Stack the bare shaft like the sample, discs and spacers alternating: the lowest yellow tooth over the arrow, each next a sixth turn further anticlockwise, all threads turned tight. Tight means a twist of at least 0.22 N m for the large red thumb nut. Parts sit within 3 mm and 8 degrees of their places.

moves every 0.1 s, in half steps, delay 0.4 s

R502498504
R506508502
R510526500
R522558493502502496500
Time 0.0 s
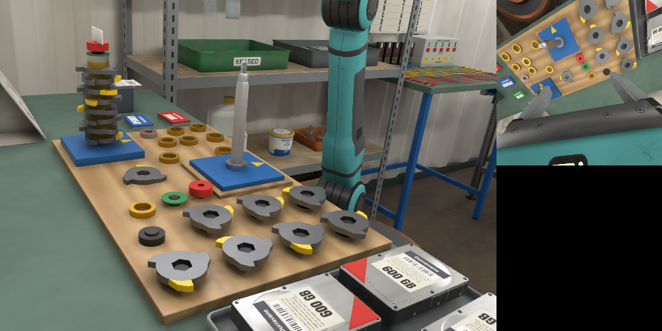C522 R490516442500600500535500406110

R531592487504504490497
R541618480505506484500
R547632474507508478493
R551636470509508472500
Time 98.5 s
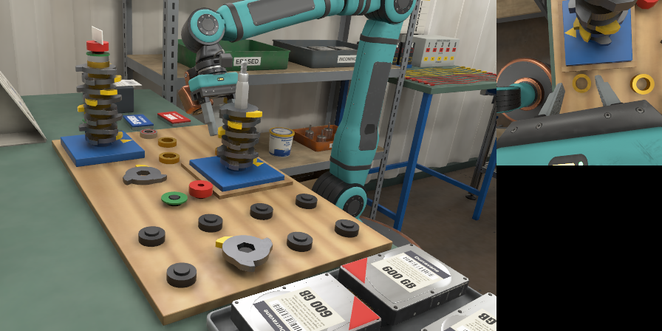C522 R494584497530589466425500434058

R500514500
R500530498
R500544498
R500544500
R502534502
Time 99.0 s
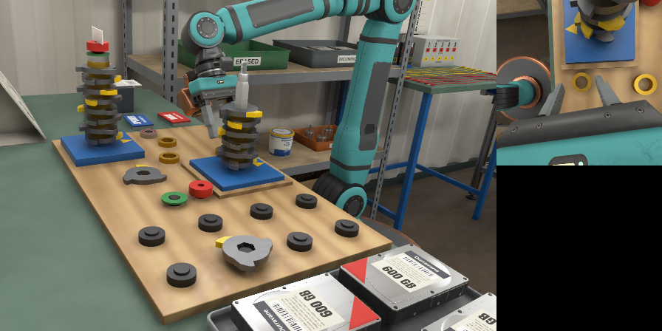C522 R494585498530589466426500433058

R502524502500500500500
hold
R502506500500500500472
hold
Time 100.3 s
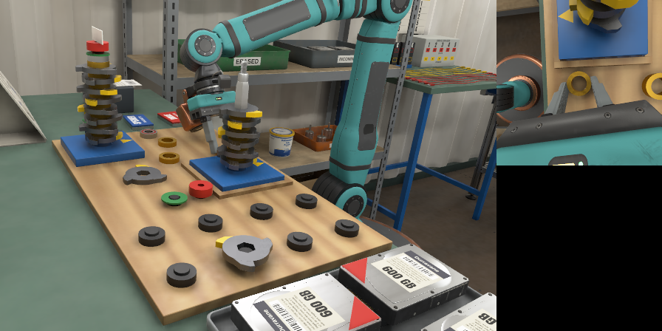C522 R493594497530589466426500433043

R519344477500464498500
R521344467500460498500
R522348455500458498500
R523354441500456498500
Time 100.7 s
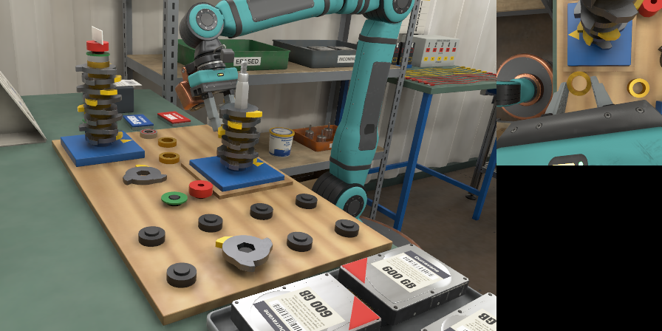C522 R494578496532589468430500429043

R518368423500460498500
R516384407500464498500
R513422401498472498500
R516460409498480498500
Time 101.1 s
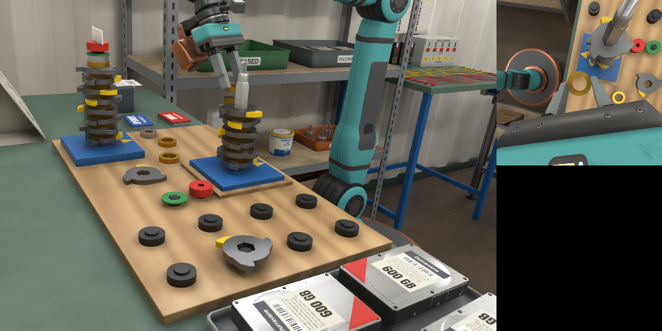C522 R497553492538590476446500416043

R515488431
R512500455
R507502478
R504502490
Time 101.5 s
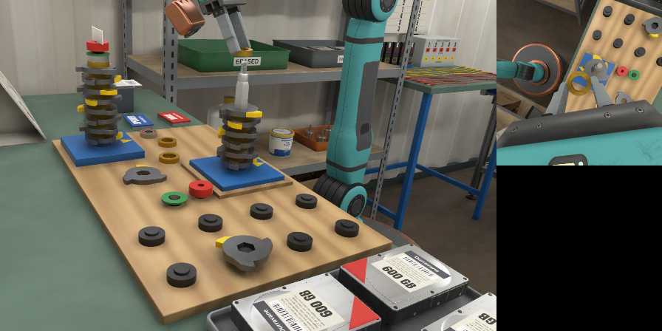C522 R499534478542590485465501406043

hold
hold
hold
R500518500
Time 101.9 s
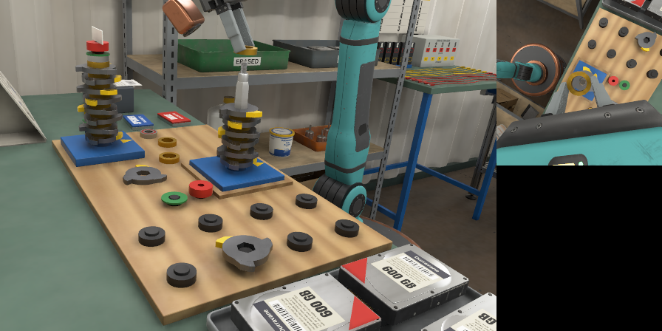C522 R501533469543589486469500405043

R498542500
R498566500
R500574500
R500570502
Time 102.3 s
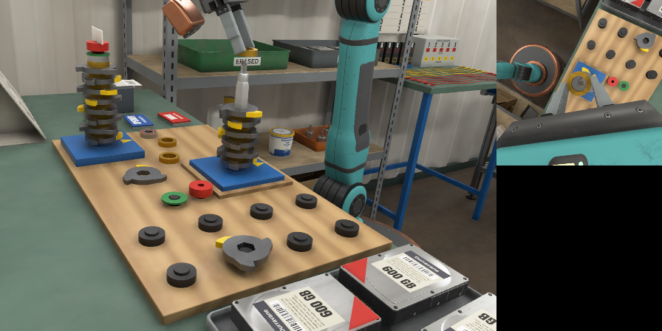C522 R501533468543589486469500405043

R502562502
R502562504
R502562502
R500554502
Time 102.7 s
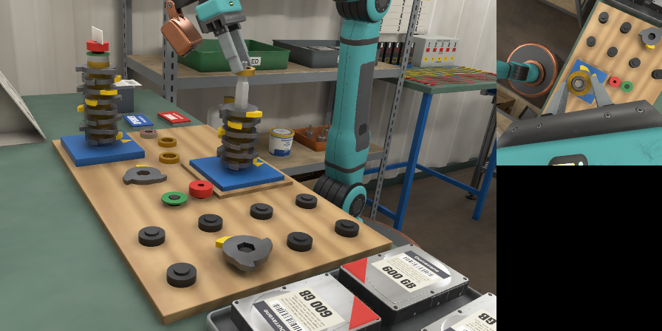C522 R501544467543589486469500405043

R500538502
R500520502
hold
R502500502
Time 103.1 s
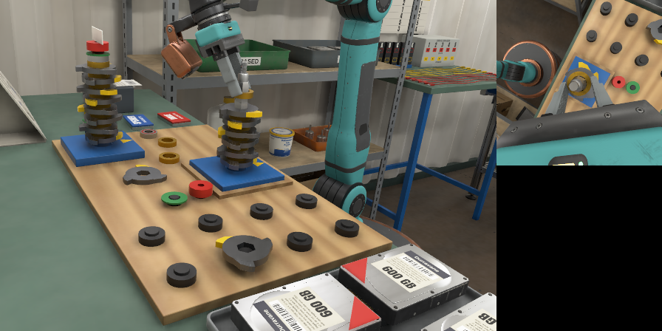C522 R501554467543589486469500405043

hold
hold
hold
R502496502500500500515
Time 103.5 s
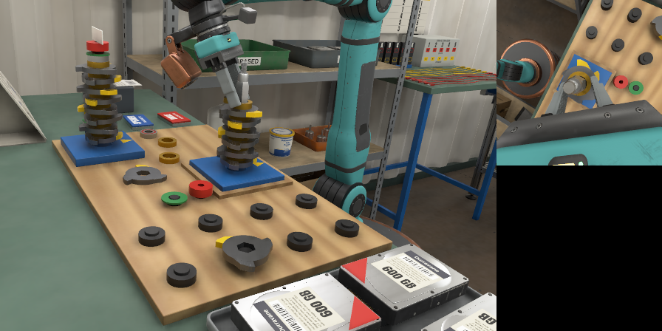C522 R500558467543589486469500405043

R502492502
R500476502
R498462504
R486458507500498500500
R468468509500494500500
R434488511500480500500
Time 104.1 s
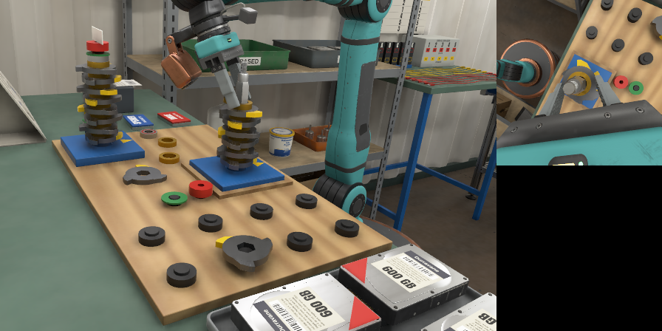C522 R501558467543589486469500405058

R404510506500462502510
R390540493500444502500
R389566477500430502516
R396584465500422502500
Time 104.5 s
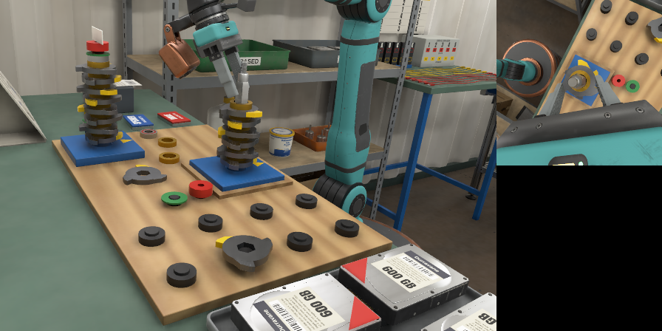C522 R499553468543589487470500405058

R400592459500420500512
R400596459500424498500
R400596463502434498500
R413590472502456498500
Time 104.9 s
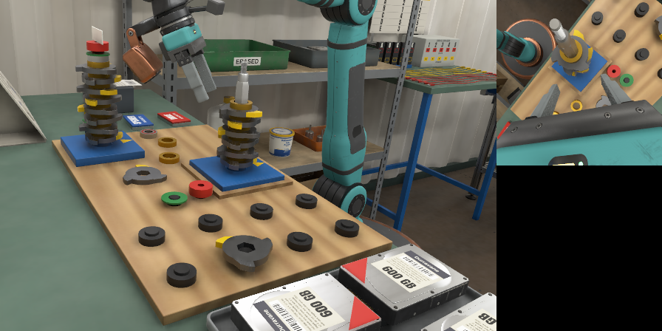C522 R482557467544590498496500400082

R431578483
R456556492
R474536497
R488518499
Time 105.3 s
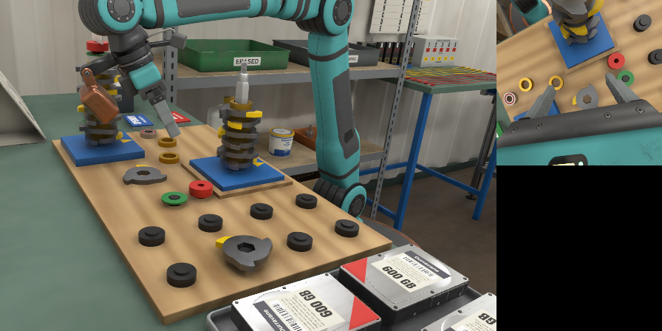C522 R465573460542589517538500408094

R494508500
hold
hold
hold
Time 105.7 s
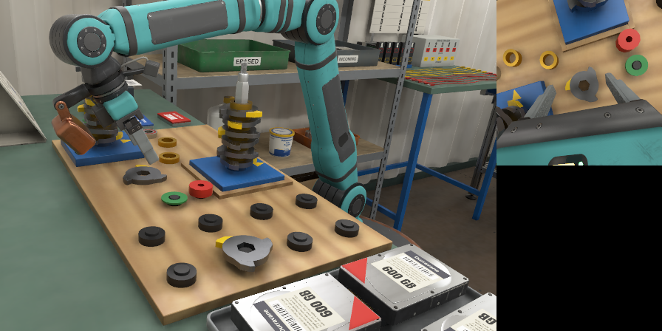C522 R456584458540589522547500412094

hold
R500514502
R498530500
R498544500
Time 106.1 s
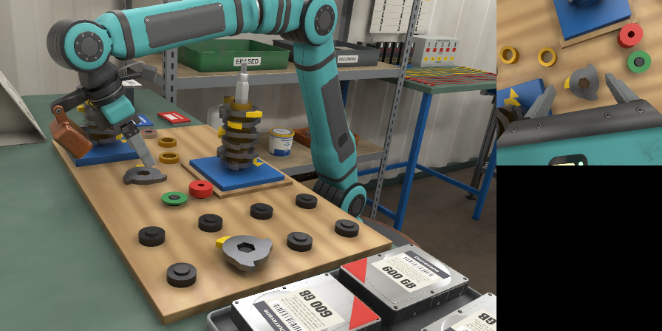C522 R455585458540589522547500412094

R500544500
R500536502
R502524502
R500512502
R500504502498500500472
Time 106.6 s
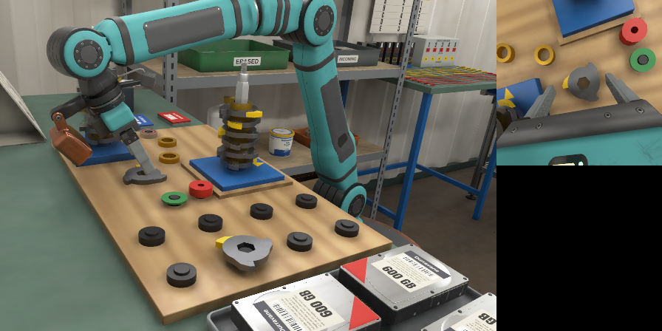C522 R455589457540589522547500412094

hold
hold
hold
R502496502
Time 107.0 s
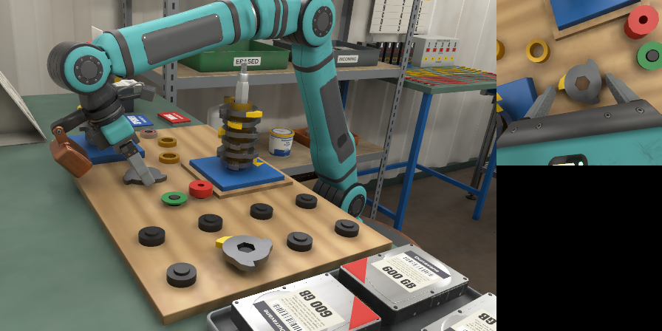C522 R455595457540589522547500412094

R502478502
R502456502
R508430504
R516412505
R534390502500504500500
R550370496500512502500
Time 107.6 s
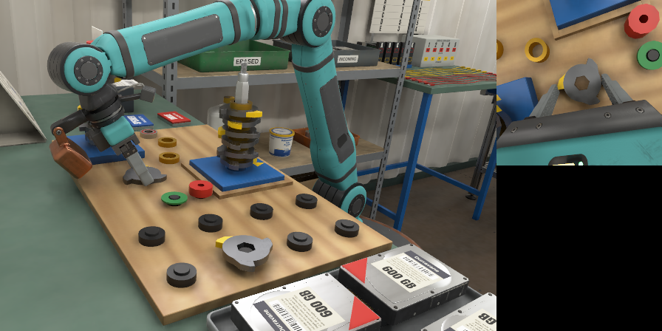C522 R455595457540589521547500412081

R562360491500534502500
R568360489500556502500
R572366489500576500500
R574370491498588500500
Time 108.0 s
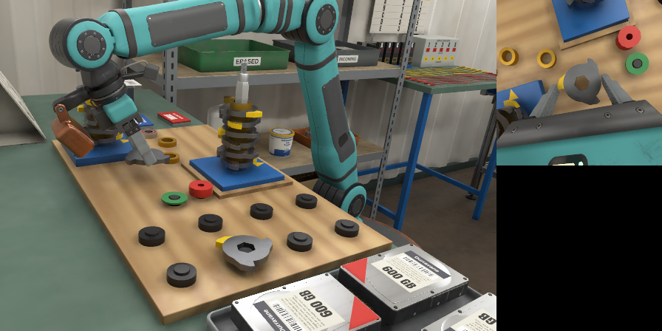C522 R457583457540589521547500412081

R578374496498598500500
R580378504500602500500
R585384516500604498500
R589394530498602498500
